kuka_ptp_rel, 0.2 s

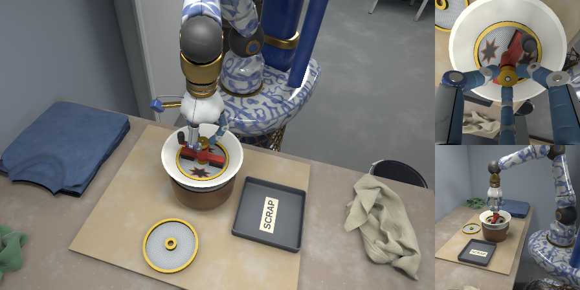R joints 34 22 66 105 -22 67 -157, 447 136 1005, 0 0 -100, -96 -28 0, 27, tips 0 -21 146, 19 11 146, -19 10 147. Torso joints 482. Base. Camera 789 416 1507, -53 -37 -76, -60 80 4

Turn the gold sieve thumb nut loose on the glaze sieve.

PTP_REL {A1 -0.23, A2 -0.76, A3 -0.77, A4 -0.05, A5 0.89, A6 0.02, A7 3.04}
GRIP(29.9)
SET_thumb({thumb_x 0.0, thumb_y -2.6, thumb_z 0.3})
SET_index({index_x 1.1, index_y 0.3, index_z -0.1})
SET_middle({middle_x -1.2, middle_y 0.9, middle_z 0.3})
